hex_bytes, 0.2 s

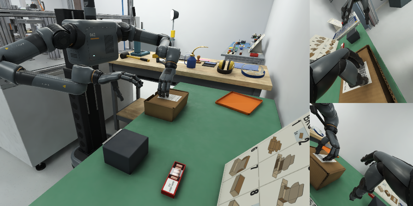R -100 291 700, 67 74 -7, 73 -68 -9, 96, tips 17 -13 122, 29 106 123, 6 107 125, -18 107 121. L 57 363 861, -1 100 -1, 31 1 95, 38, tips 17 -19 124, 26 -74 124, 6 -74 124, -15 -74 121. Base. Camera 1275, 1 44 90, 100 -3 0

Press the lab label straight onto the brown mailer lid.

8008008008008008000008008008008008008008008008008008008006FE7CF7A880080080098F800800800800800800800800800800800800800800800
